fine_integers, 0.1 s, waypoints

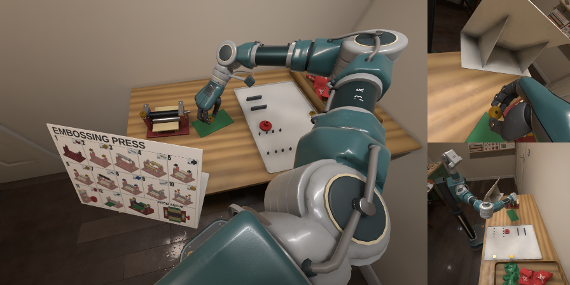R 440 -273 921, -1 0 -100, -11 99 0, 17, tips 15 30 124, 24 62 125, 5 60 125, -10 42 57, -22 42 51. Base. Head -36 58. Camera 108 -46 1386, 43 -31 -85, -59 -81 0
43998,-27276,92144,1772,-31305,-22,1657,1501,2955,12376,2410,6174,12540,541,6050,12456,-1034,4176,5656,-2181,4183,5111,0,0,0,-6351,10084

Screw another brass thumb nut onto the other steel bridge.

53150,-21599,94144,-819,-31388,-85,198,1688,4460,11895,2234,5321,12280,547,5536,12257,-963,4121,5697,-2114,4107,5166,37,-5,-6,-6298,10068
